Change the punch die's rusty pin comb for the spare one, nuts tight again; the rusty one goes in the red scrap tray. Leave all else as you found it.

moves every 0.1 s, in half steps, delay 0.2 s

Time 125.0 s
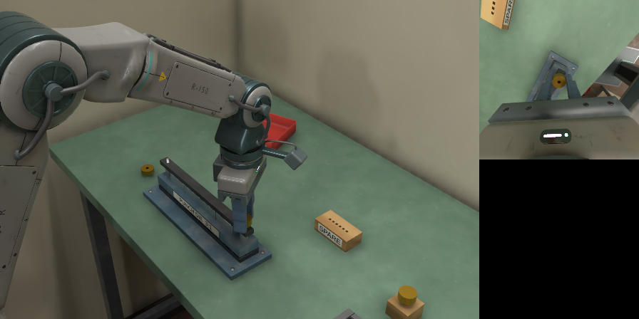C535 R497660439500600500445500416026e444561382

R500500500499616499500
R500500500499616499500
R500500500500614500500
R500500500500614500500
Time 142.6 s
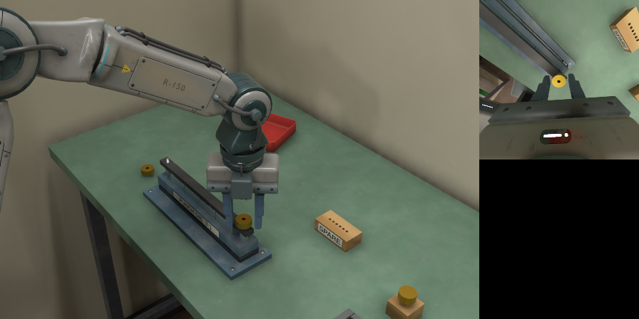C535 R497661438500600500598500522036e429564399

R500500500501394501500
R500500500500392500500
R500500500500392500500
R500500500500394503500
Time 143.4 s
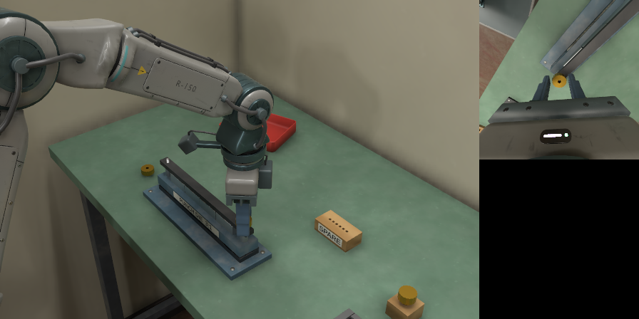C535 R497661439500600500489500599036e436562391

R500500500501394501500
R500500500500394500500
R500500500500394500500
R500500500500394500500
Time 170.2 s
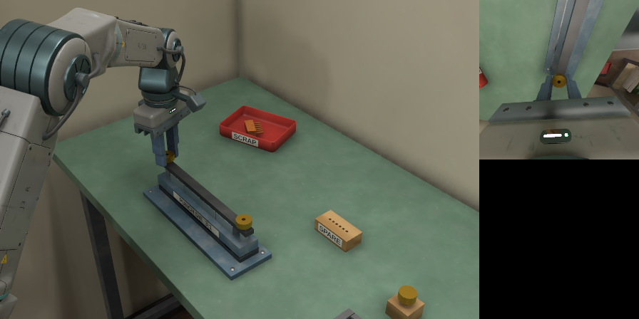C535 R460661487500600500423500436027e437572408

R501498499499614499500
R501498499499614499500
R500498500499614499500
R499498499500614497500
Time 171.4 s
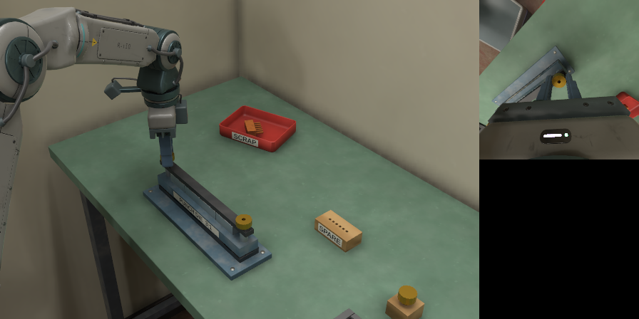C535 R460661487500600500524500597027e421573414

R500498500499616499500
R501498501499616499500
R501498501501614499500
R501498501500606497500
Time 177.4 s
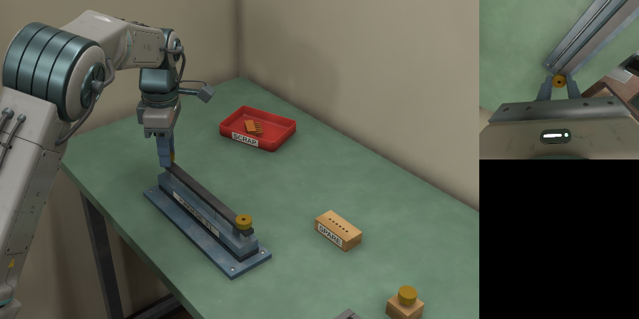C535 R460661487500600500460500409027e441573406

R501500499499616499500
R500500500499614499500
R500500500499614499500
R500498500499614499500
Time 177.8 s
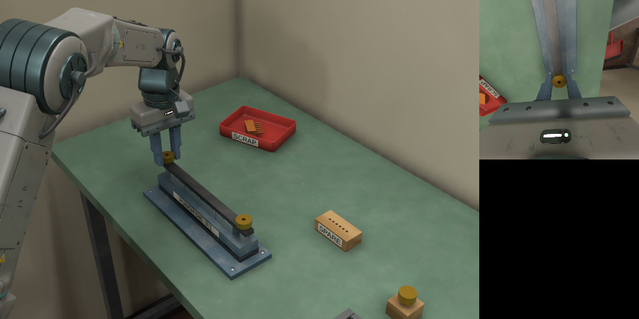C535 R460661487500600500405500469027e436572408

R500498500499614499500
R500498500500616497500
R500498500500616497500
R500498500500614497500
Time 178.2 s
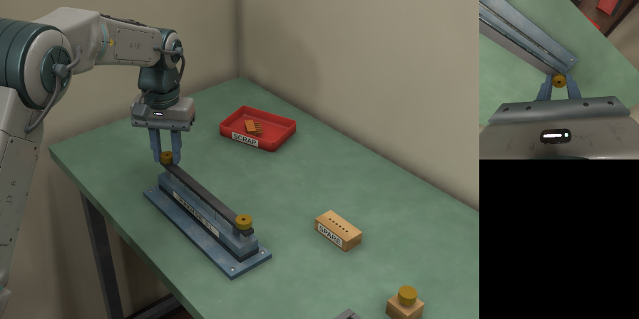C535 R460661487500600500413500550027e431572410

R500498500499614499500e467502512
R500498500499614499500
R500498500499614499500
R500498500499614499500
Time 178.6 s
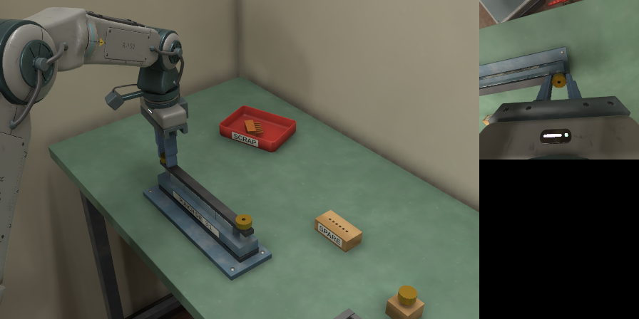C535 R460661487500600500478500598027e425573413

R500498500499616499500
R500498500499616499500
R500498500499614499500
R501498501499614499500
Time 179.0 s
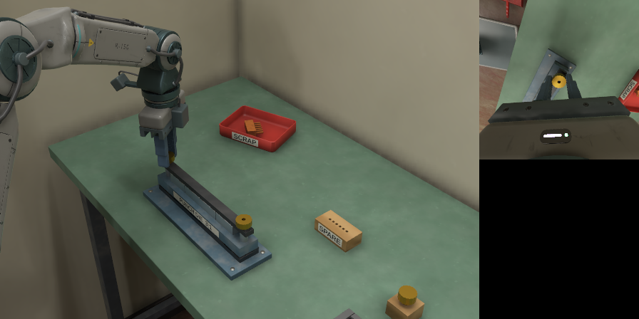C535 R460661487499600500549500587027e419574415

R501498501500614497500
R501498501500612497500
R501498501501578499500
hold
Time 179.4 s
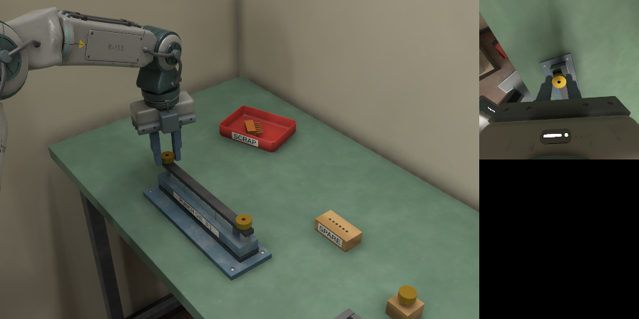C535 R460661487500600500599500512027e414576418

R501498501500506500500
hold
hold
R500500500500500500500
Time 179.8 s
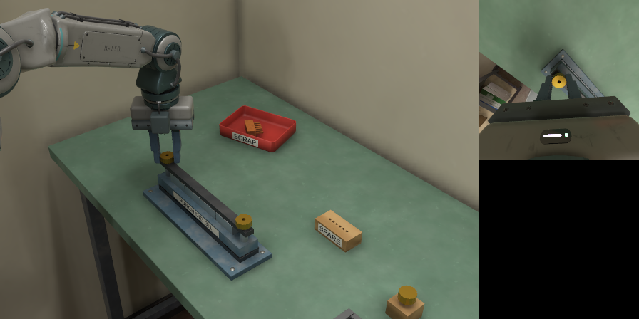C535 R460661487499600500600501497027e413576418

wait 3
R500500500500500500510
R500500500500500500509
R500500500500498500500
R501500499500470500500
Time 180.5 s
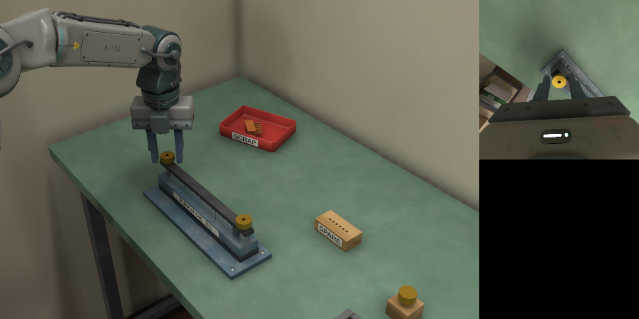C535 R460661487499600500600501497036e413576418

R503498500500426500500
R500498500501396501500
R500498500501386501500
R500500500500384500500
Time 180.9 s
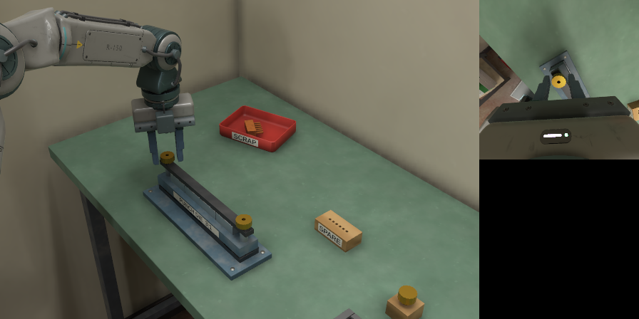C535 R460661487500600500591500541036e416575417

R500500500500384500500
R500500500501386501500
R500498497500386503500
R500500500499386501500
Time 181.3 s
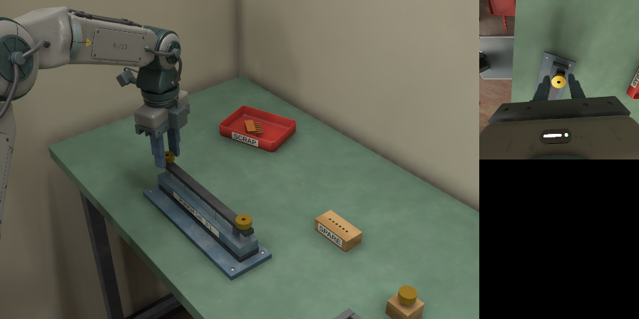C535 R460661487500600500530500595036e422573414

R499500501500386500500
R500500500501386501500
R500500497500386503500
R501500499499386501500
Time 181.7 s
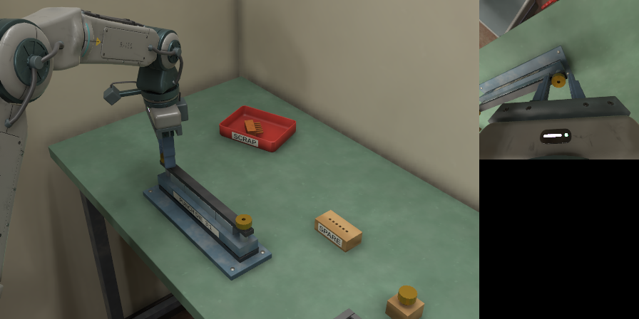C535 R460661487500600500450500587036e427572411

R500500500500384500500
R500500500501384501500
R500500500501386501500
R500500500501386501500
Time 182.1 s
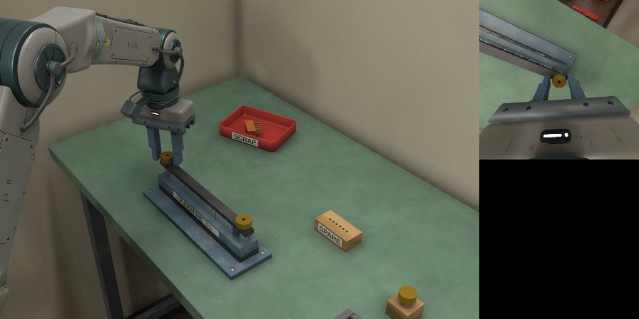C535 R460661487500600500401500510036e432572409

R500500500500386500500
R501500499500386500500
R500500500499386501500
R499500499499386501500
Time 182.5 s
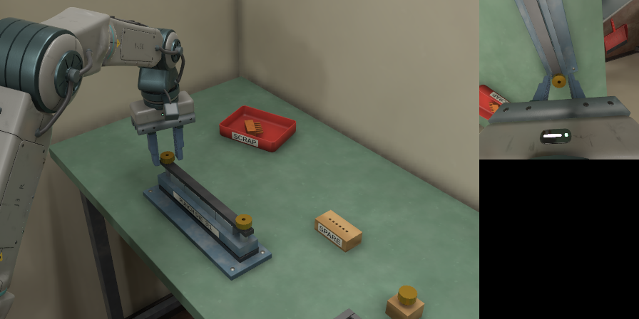C535 R460661487500600500419500441036e438573407

R500500500501386501500
R500500500501384501500
R500500500501386501500
R500500500500414500500
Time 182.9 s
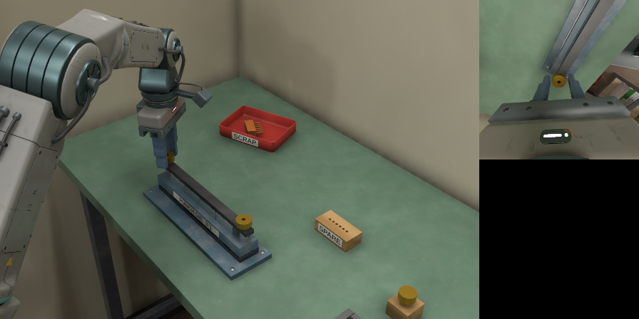C535 R460661487500600500500500400036e444574406

R500500500500460500500
hold
hold
R501500499500500500464
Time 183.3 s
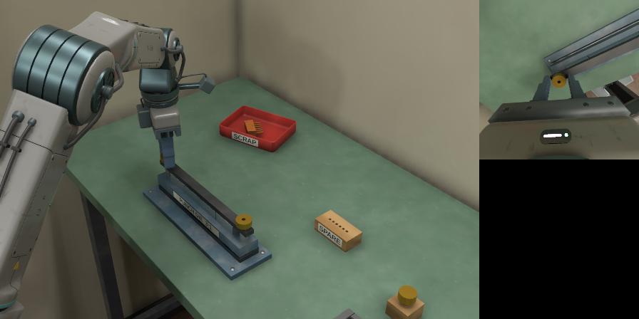C535 R460661487500600500528500404036e446574405

hold
hold
hold
hold
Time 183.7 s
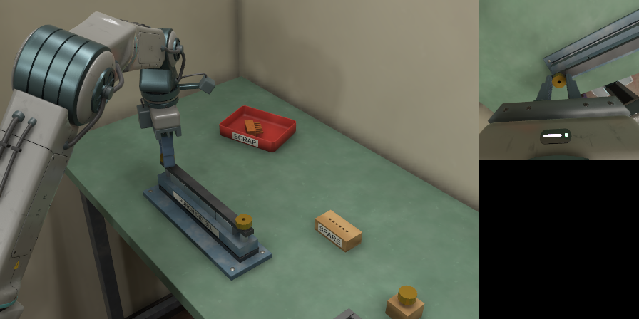C535 R460661487500600500528500404026e446574405

R499500499500530500500
R499500499500574500500
R500500500500604500500
R500500500499614499500
R500500500499616499500
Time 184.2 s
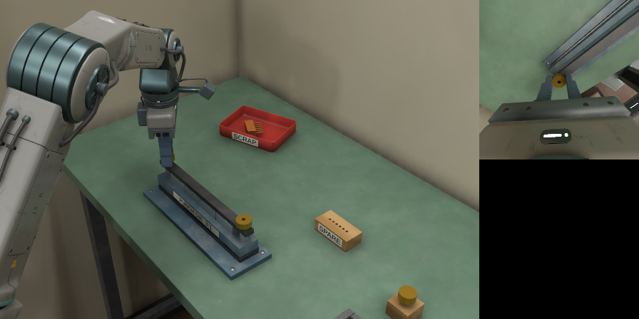C535 R460661487500600500474500404026e443574406

R500500500499616499500
R500500500499614499500
R500500500499614499500
R500500500499614499500
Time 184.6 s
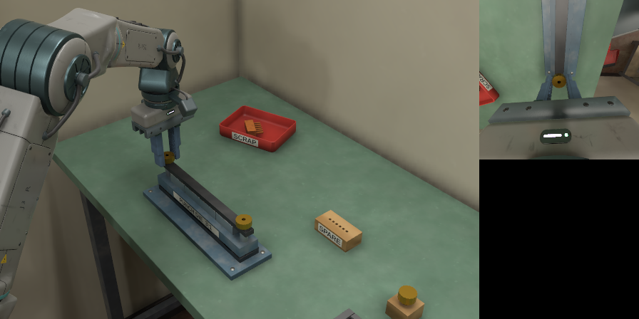C535 R460661487500600500416500446026e438573408

R500500500499616499500
R500498500499616499500
R500498500500614497500
R500498500500614497500
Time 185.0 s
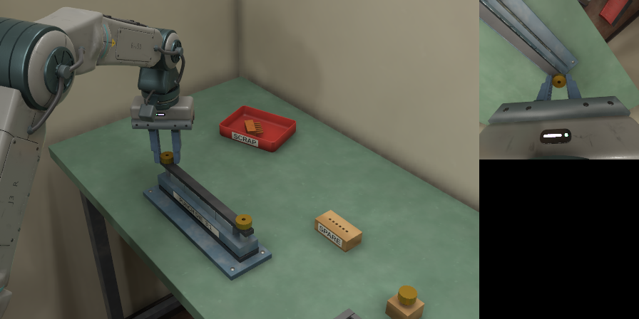C535 R460661487499600500407500537026e432572410

R500498500500614497500
R501498499499614499500
R501498499499614499500
R501498499499616499500
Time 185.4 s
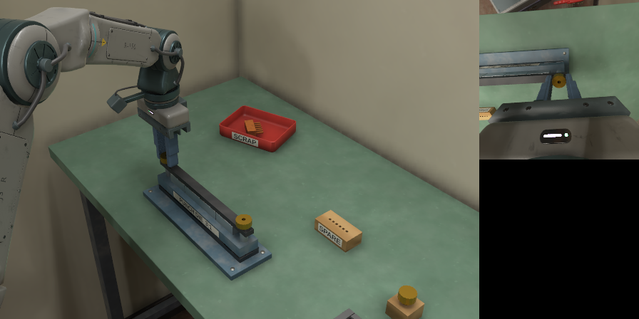C535 R460661487499600500455500589026e427572411

R500498500500616497500
R500498500499616499500e466506514
R500498500499616499500
R500498500499616499500
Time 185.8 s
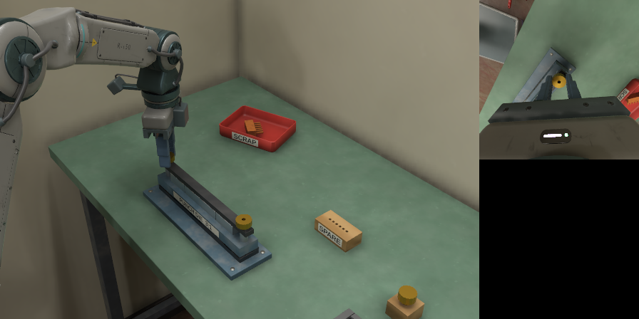C535 R460661487499600500545500589026e421573414

R500498500499616499500
R500498500500616500500
R500498500501616499500
R501498499499590499500
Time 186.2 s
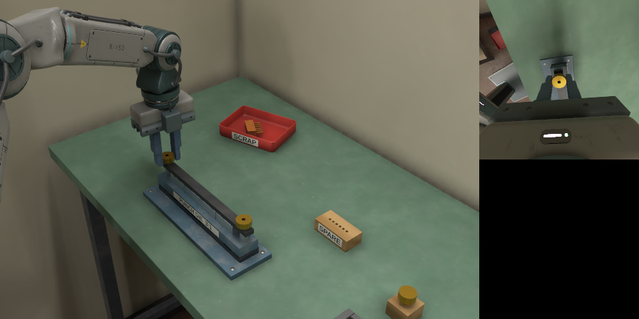C535 R460661487499600500593501537026e416575417

R501498499499546499500
hold
hold
hold
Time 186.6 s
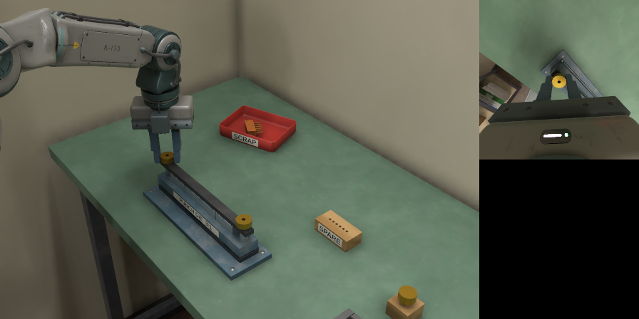C535 R460661487500600500600500498027e413576418

hold
hold
hold
R501498499500500500510
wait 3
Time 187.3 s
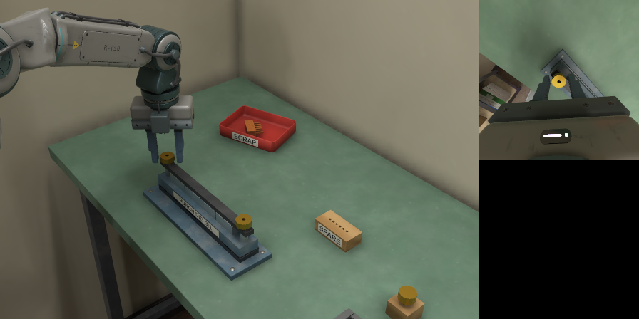C535 R460661487500600500600500498037e413576418

R500500500500490500500
R500500500500452500500
R500500500501414501500
R500500500501396501500
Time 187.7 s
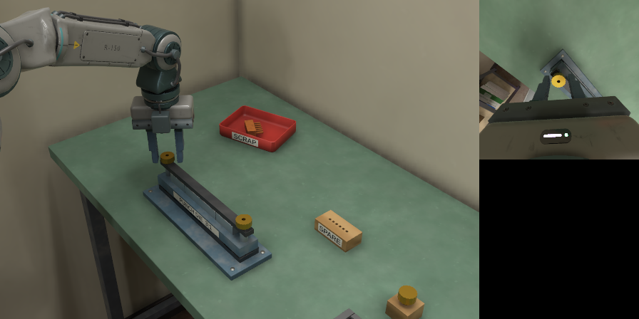C535 R460661487500600500599500512037e414576417

R501500499500392500500
R500500500500392500500
R500500500499392501500
R500498500499392501500
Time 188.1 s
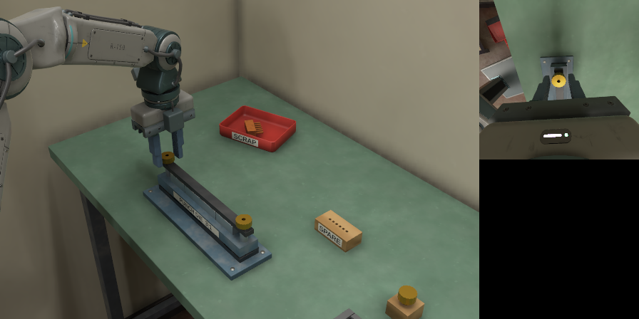C535 R460661487500600500555500584037e419574415

R499500499501392501500
R499500499501394501500
R500500497500394500500
R500500500499392501500
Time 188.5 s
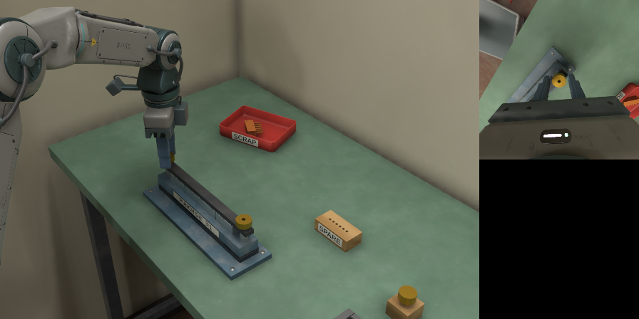C535 R460661487500600500480500598037e424572412

R500500500499402501500
R500500500501440501500
hold
R500498500500498500500
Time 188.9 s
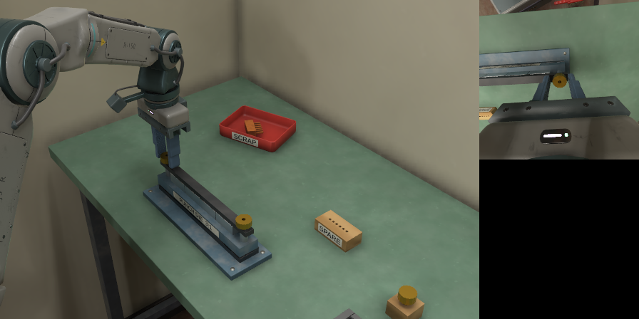C535 R460661487500600500431500572037e429572411

hold
hold
hold
hold
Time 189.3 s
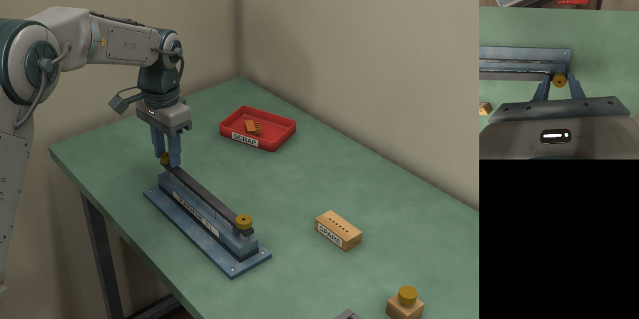C535 R460661487500600500431500572037e429572411

hold
R499502499
hold
R500500500
hold
R500500500500500500463
R500500500
hold
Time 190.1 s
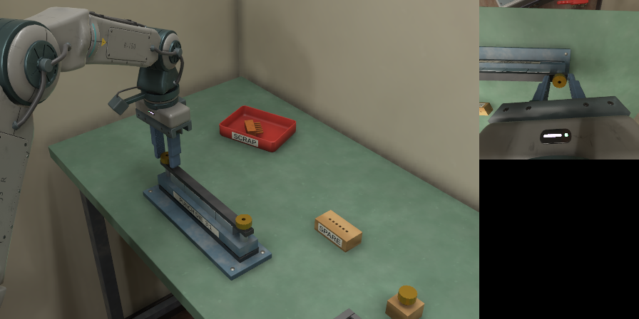C535 R460661487500600500431500572037e429572411

hold
hold
R501500499500526500500
R500500500500570500500
R500500500499600499500
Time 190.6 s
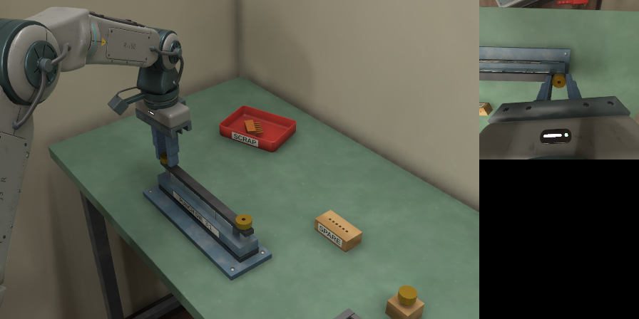C535 R460661487500600500432500573027e428572411

R501500501499608499500
R501498501499582499500
R500498500500542500500
hold
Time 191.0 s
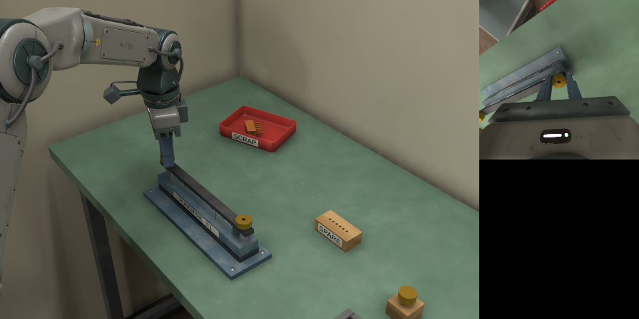C535 R460661487500600500497500600027e424573413

hold
hold
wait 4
R500498500500508500500
R500498500499544499500
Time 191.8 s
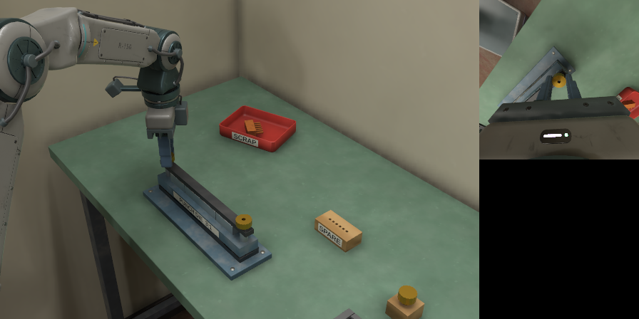C535 R460661487499600500502500600027e424573413

R500498500499584499500
R499498501499604499500
R500498500499604499500
R500498500500566500500
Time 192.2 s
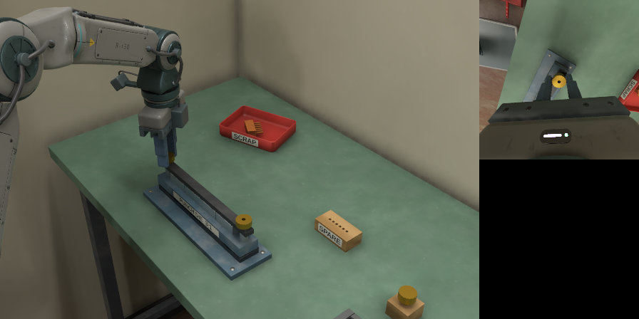C535 R460661487500600500557500582027e421573414

R500498500500526500500
hold
hold
hold
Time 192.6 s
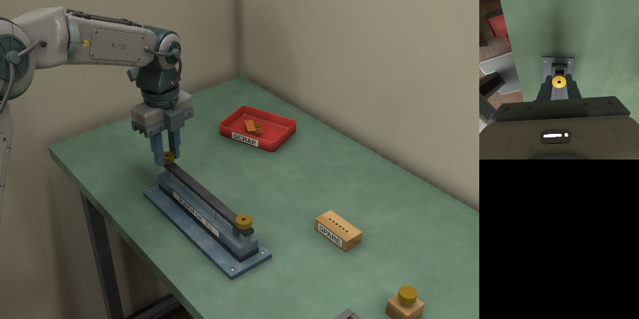C535 R460661487500600500571500570027e419574415

hold
hold
R501498499
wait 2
R503498497500502500515
hold
R500500500
hold
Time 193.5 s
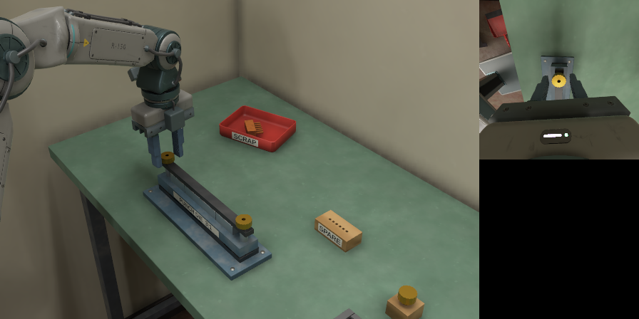C535 R460661487500600500572500569042e419574415

R501492499500496500500
R503476494500490500500
R514466480500482500500
R532466458500474500500
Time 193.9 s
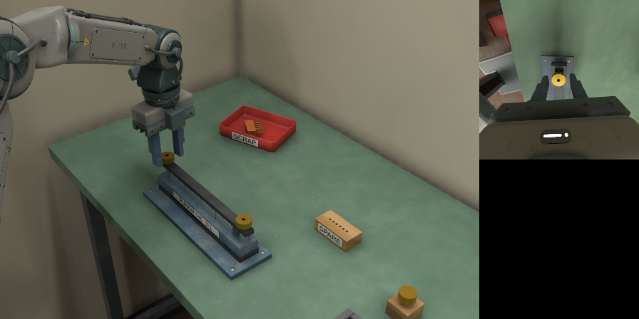C535 R461659487500600500570500572042e419573414

R549474435500468500500
R557486421500466500500
R563498416499466501500
R566500413499468501500
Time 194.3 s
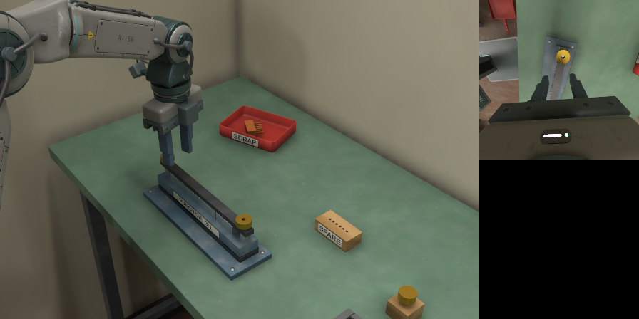C535 R471653473500600500550500587042e423567405

R566500413500468500500
R565500412500466500500
R565500414500466500500
R565500414500466500500
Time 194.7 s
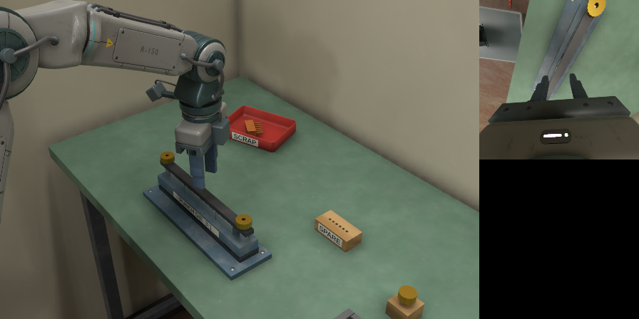C535 R484653457500600500531500595042e428563396

R557508424500470500500
R545524440500476500500
R527534462499486501500
R513534482
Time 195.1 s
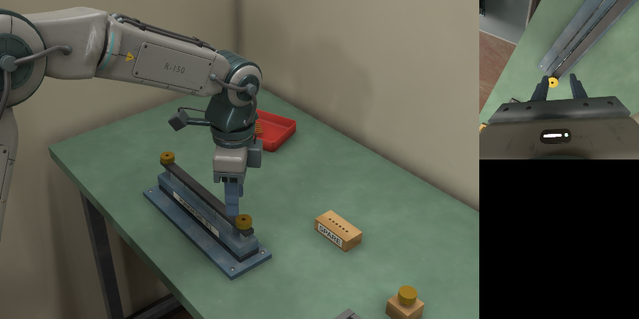C535 R496656441500600501509499600042e433561390

R504526493499498499500
hold
R499502501
hold
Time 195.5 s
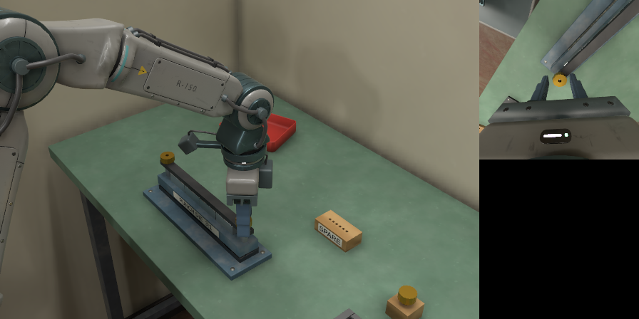C535 R497661438500600500506500600042e435562391

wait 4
R500500500
hold
hold
R500500500500500500460
R500500500500500500460
R500500500500500500463
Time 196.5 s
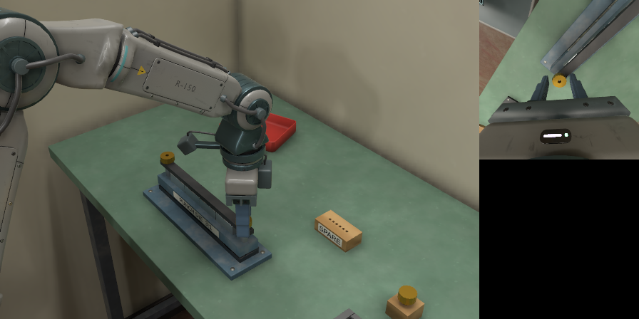C535 R497661438500600500507500600037e435562391

hold
R500500500500526500500
R500500500500568500500
R500500500500602500500e483506522
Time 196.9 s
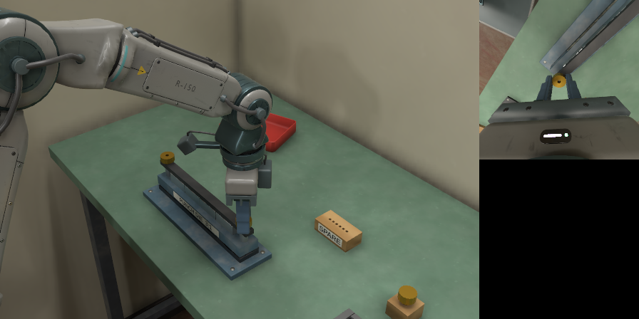C535 R497661439500600500508500600026e435562391

R500500500500614500500
R499500501497616500500
R500500500497616500500
R500500500499592499500
